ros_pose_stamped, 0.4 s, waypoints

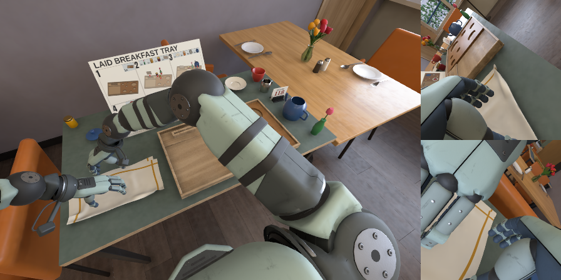R 522 145 64, 0 -2 -100, 21 98 -2, 69, tips 13 -1 104, 18 80 105, 3 80 105, -11 80 102. L 423 159 64, 1 0 -100, -10 100 0, 68, tips 12 1 104, 18 -79 105, 3 -80 105, -10 -80 102. Base. Head -26 53. Camera 123 -31 603, 54 -27 -80, -44 -90 0
right_pose: {position: {x: 0.5221, y: 0.1446, z: 0.0642}, orientation: {x: 0.104, y: 0.995, z: -0.010, w: 0.001}}
right_gripper: {position: 0.0685}
right_thumb: {thumb_x: 0.0125, thumb_y: -0.0012, thumb_z: 0.1043}
right_index: {index_x: 0.0181, index_y: 0.0802, index_z: 0.1048}
right_middle: {middle_x: 0.0035, middle_y: 0.0797, middle_z: 0.1052}
right_ring: {ring_x: -0.0108, ring_y: 0.0797, ring_z: 0.1024}
left_pose: {position: {x: 0.4229, y: 0.1594, z: 0.0635}, orientation: {x: -0.048, y: 0.999, z: 0.001, w: 0.003}}
left_gripper: {position: 0.0683}
left_thumb: {thumb_x: 0.0123, thumb_y: 0.0013, thumb_z: 0.1044}
left_index: {index_x: 0.0180, index_y: -0.0793, index_z: 0.1055}
left_middle: {middle_x: 0.0034, middle_y: -0.0800, middle_z: 0.1049}
left_ring: {ring_x: -0.0105, ring_y: -0.0800, ring_z: 0.1018}
base: {forward: 0.0000, left: 0.0000, turn_left: 0.000}
head: {pan: -0.457, tilt: 0.926}

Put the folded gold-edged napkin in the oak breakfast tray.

right_pose: {position: {x: 0.5255, y: 0.1443, z: 0.0136}, orientation: {x: 0.104, y: 0.995, z: -0.009, w: 0.002}}
right_thumb: {thumb_x: 0.0126, thumb_y: -0.0008, thumb_z: 0.1043}
right_index: {index_x: 0.0182, index_y: 0.0800, index_z: 0.1048}
right_middle: {middle_x: 0.0035, middle_y: 0.0796, middle_z: 0.1052}
right_ring: {ring_x: -0.0107, ring_y: 0.0799, ring_z: 0.1024}
left_pose: {position: {x: 0.4313, y: 0.1588, z: 0.0123}, orientation: {x: -0.048, y: 0.999, z: 0.001, w: 0.004}}
left_gripper: {position: 0.0675}
left_thumb: {thumb_x: 0.0124, thumb_y: 0.0012, thumb_z: 0.1044}
left_index: {index_x: 0.0179, index_y: -0.0795, index_z: 0.1054}
left_middle: {middle_x: 0.0036, middle_y: -0.0798, middle_z: 0.1051}
left_ring: {ring_x: -0.0104, ring_y: -0.0800, ring_z: 0.1026}
base: {forward: -0.0002, left: 0.0002, turn_left: 0.000}
